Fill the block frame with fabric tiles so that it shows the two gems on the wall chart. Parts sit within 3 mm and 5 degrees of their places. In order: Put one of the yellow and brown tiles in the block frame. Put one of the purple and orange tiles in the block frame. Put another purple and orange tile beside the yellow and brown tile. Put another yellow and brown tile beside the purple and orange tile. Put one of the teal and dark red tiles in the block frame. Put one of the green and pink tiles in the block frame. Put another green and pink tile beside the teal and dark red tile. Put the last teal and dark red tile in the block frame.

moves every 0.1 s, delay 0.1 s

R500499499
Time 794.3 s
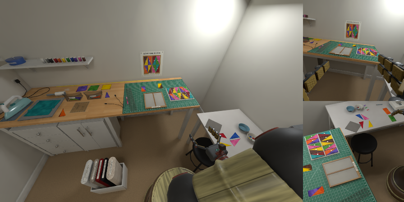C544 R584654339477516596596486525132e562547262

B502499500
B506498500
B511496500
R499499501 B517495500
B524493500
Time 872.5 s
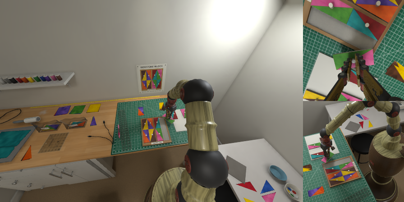C544 R540696400500600500452500588010e540558319

R471505488500530500500
R478504490500523501500
R486503493500515501500
R493500496500509501500
R498499498
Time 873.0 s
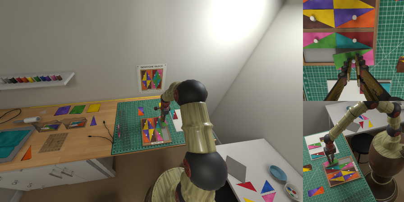C544 R530698396500600500487500599010e536557318

hold
hold
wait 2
R501499500
hold
hold
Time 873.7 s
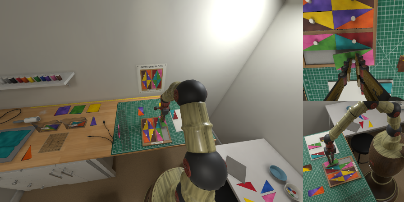C544 R530698396500600499488500599010e536558319

R501498499
hold
R500498499501501500500
R500501499501506500500
R500504499500511500500
R500507499500509500500
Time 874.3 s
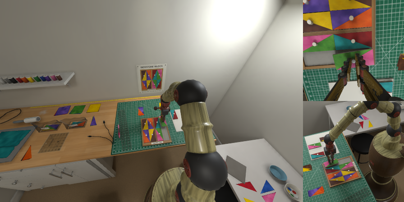C544 R530699396500600500496500600010e536558319

R500508499
R500508498
R500506498
R500503499
R499500499
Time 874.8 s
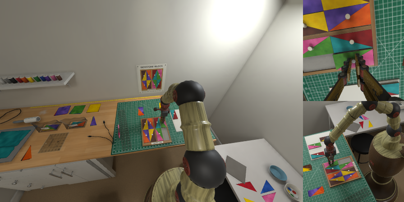C544 R530704396500600500499500600010e536560321

R498499499
R498499499
R499500499
R500501500
R500501501
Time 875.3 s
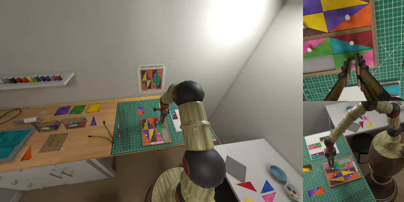C544 R529704396500600500499500600010e535560321

R500501502
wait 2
R501499500
hold
R501499500500500500517
hold
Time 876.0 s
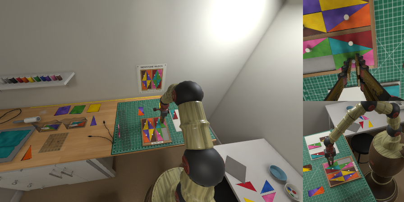C544 R529705397500600500499500600010e535561322

hold
hold
hold
hold
R500498498
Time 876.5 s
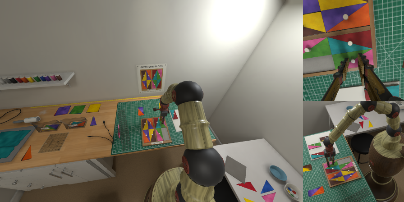C544 R529705397500600500499500600027e535561322

R500494498
R501489499
R503483501
R506481503
R514482510
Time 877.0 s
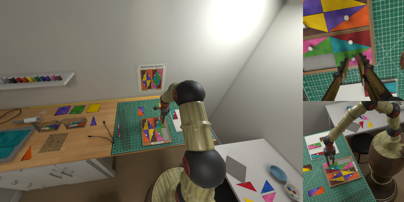C544 R530700398500600500499500600027e536559320

R523486517500499500500
R532493525500497500500
R539499529500496500500
R543503531500495500500
R543503532500495499500
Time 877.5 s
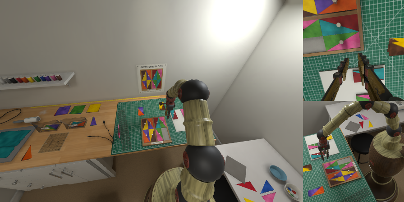C544 R547697410499600500494500600027e544563327

R538503528500496499500
R532503524501496499500
R522502515
R513501509
R505499503501499500500
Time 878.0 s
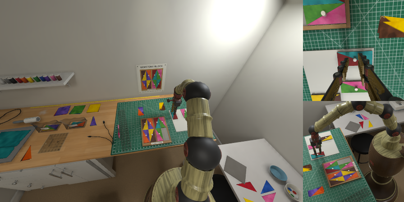C544 R561700421500600499488500599027e550570334

hold
hold
hold
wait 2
R498498499
hold
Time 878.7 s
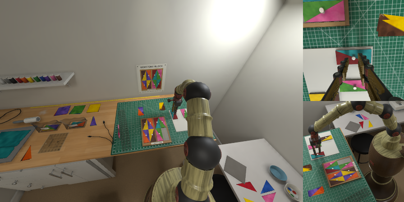C544 R562700421500600500487500599027e551570334

hold
hold
R500506498
R500513498
R500514498
R500508499
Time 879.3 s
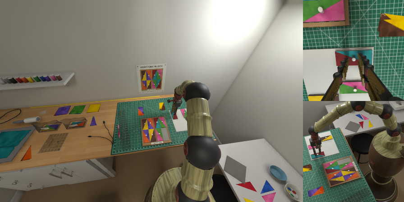C544 R562704421500600500487500599027e551573336

R499503498
hold
hold
hold
R500498499500500500473
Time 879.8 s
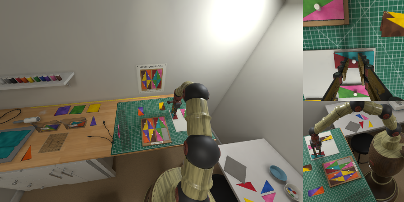C544 R562705421500600500487500599027e551573336

hold
hold
hold
hold
hold
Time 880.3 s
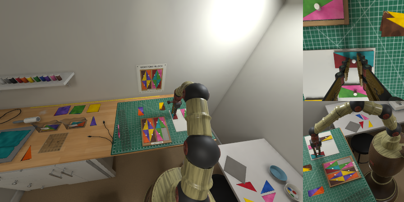C544 R562705421500600500487500599012e551573336

hold
hold
hold
R499493499
R499487498
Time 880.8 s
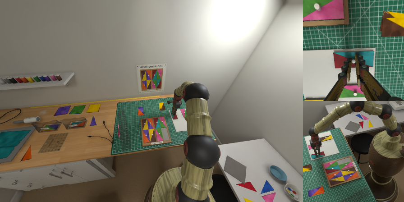C544 R562705421500600500487500599010e551573336

R498479496
R496476492
R492478484
R487483474
R481490463
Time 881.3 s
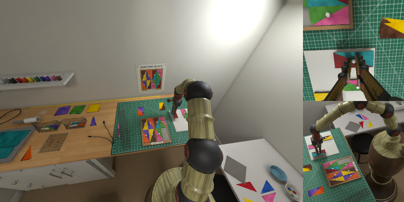C544 R559696415500600500488500599010e549565329

R478495456
R476499451
R476499451
R476501451
R476503451499500500500
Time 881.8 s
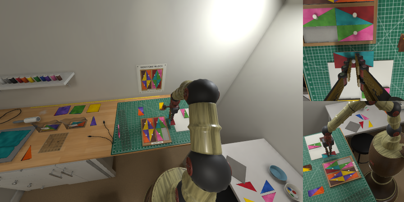C544 R547695392500600501487499599010e543554314

R476504451
R476504452
R479504456
R482504463
R488503474
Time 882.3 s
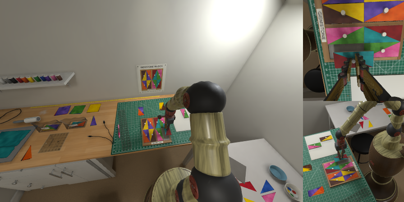C544 R535698370500600501487499599010e538549301

R493502484
R497500493
hold
hold
hold
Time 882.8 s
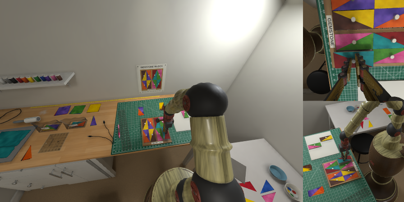C544 R533699366500600500487500599010e538548299

hold
hold
R501499499
R502499500
hold
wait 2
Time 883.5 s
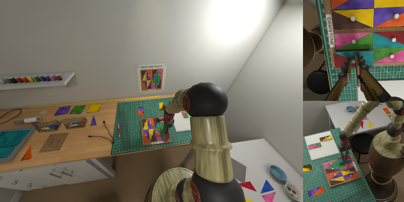C544 R533699366500600500488500599010e538548300

R500504498
R501509498
R501511499
R501508500
R500503500
R498500500
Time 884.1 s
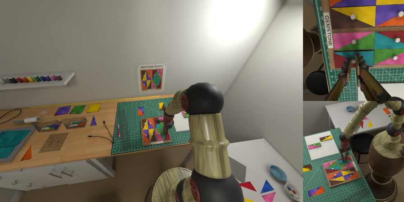C544 R533703366500600500488500599010e538550303

R497499501
R498499501
R499500501
R500501500
R500502499
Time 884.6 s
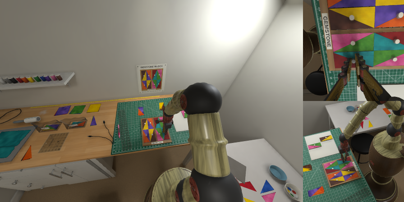C544 R532704367500600500487500599010e537551304

R501502499
hold
hold
R500499499500500500530
hold
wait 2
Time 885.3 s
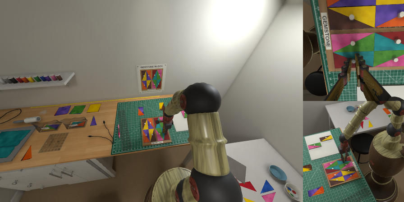C544 R532705367500600500487500599010e537551304

hold
hold
hold
hold
hold
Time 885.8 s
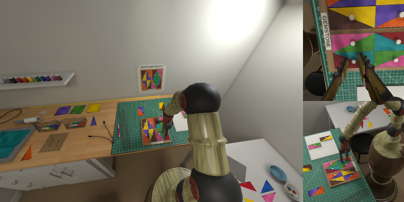C544 R532705367500600500487500599039e537551304

R501499499
R501498499
R501494499
R501488499
R501477498
R500467498
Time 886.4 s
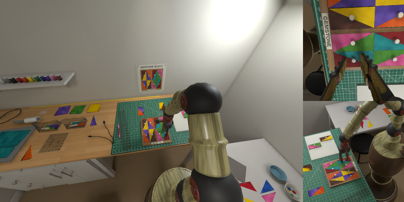C544 R532702367500600500487500599040e538549301

R501457496
R501453494
R501456491
R501462489
R501473491
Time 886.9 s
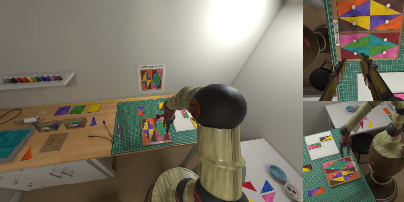C544 R532681364500600501487499599040e539540285

R501483493
R501492496
hold
hold
hold
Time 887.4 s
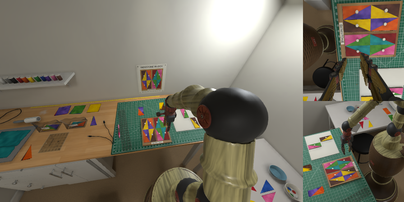C544 R533675362500600500487500599040e539539281

hold
hold
hold
hold
hold
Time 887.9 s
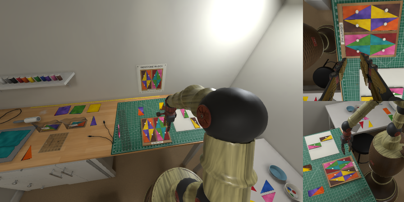C544 R533675362500600500487500599040e539539281

hold
hold
hold
hold
hold
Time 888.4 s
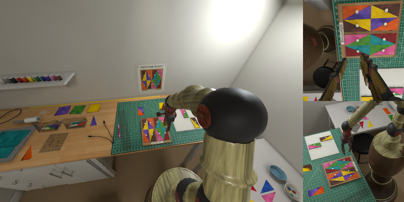C544 R533675362500600500487500599040e539539281

done
